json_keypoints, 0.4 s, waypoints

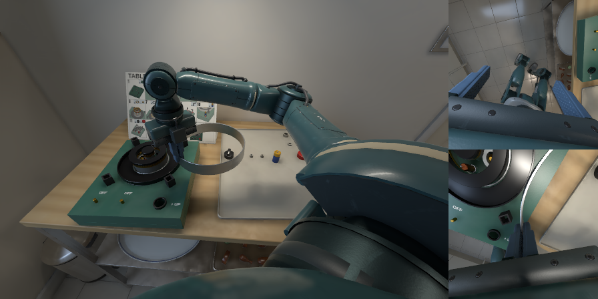R 447 -189 1011, 0 1 -100, -5 -100 -1, 3. L 309 251 1210, 0 0 -100, 34 -94 0, 110. Base. Head -41 40. Camera 94 -56 1333, 58 -50 -64, -65 -76 0
{"right": {"points": [446.3, -190.1, 1130.8, 447.2, -178.0, 1010.9, 446.0, -200.9, 1010.8]}, "left": {"points": [308.9, 250.4, 1329.9, 331.5, 189.7, 1209.8, 287.2, 312.0, 1210.1]}, "base": [0.0, 0.0, 0.000], "head": [-0.713, 0.697]}

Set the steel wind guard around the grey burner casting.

{"right": {"points": [531.4, -53.9, 1138.8, 528.1, -44.4, 1018.8, 536.1, -62.7, 1018.8]}, "left": {"points": [308.9, 250.7, 1330.2, 331.5, 189.9, 1210.1, 287.2, 312.1, 1210.3]}, "base": [-0.1, 0.0, 0.000]}
